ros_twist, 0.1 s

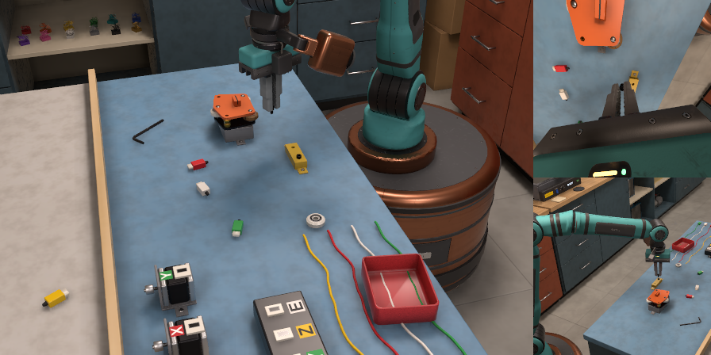R 719 70 106, 0 0 -100, -97 24 0, 8. Camera 1588 763 698, -64 -52 -57, -62 78 -2

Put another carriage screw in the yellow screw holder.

twist: {linear: {x: -0.032, y: 0.089, z: -0.067}, angular: {x: -0.02, y: 0.07, z: -1.89}}
gripper: {position: 0.000}
